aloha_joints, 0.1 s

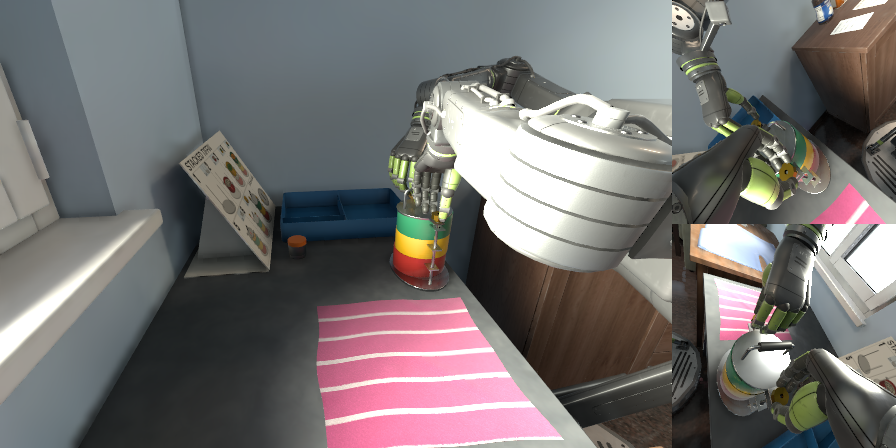R joints 134 61 -129 117 119 -51 -19, 410 -202 176, -4 -5 -100, 47 88 -6, 21, tips 14 29 124, 21 64 125, 4 65 125, -13 59 122, -28 62 110. L joints 98 23 -85 108 101 -62 -3, 365 -60 176, 0 6 -100, -2 100 6, 20, tips 17 -29 124, 22 -64 125, 4 -64 125, -12 -59 122, -28 -61 109. Torso joints 284. Base. Camera 456 565 420, 17 -90 -41, -98 -18 -1
[1.711, 0.398, -1.479, 1.886, 1.764, -1.083, -0.052, 0.21, 0.017, -0.029, 0.124, 0.022, -0.064, 0.125, 0.004, -0.064, 0.125, -0.012, -0.059, 0.122, -0.028, -0.061, 0.109, 2.337, 1.072, -2.244, 2.033, 2.079, -0.886, -0.333, 0.22, 0.014, 0.029, 0.124, 0.021, 0.064, 0.125, 0.004, 0.065, 0.125, -0.013, 0.059, 0.122, -0.028, 0.062, 0.110, 0.284, 0.000, 0.000, 0.000]

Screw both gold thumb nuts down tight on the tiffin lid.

[1.622, 0.339, -1.390, 1.730, 1.948, -1.238, -0.522, 0.06, 0.015, -0.040, 0.121, 0.021, -0.058, 0.123, 0.004, -0.059, 0.123, -0.012, -0.059, 0.122, -0.027, -0.061, 0.109, 2.464, 1.048, -2.362, 2.151, 1.806, -0.803, 0.230, 0.06, 0.017, 0.042, 0.120, 0.021, 0.059, 0.123, 0.004, 0.063, 0.124, -0.013, 0.059, 0.122, -0.027, 0.063, 0.110, 0.285, 0.000, 0.000, 0.000]
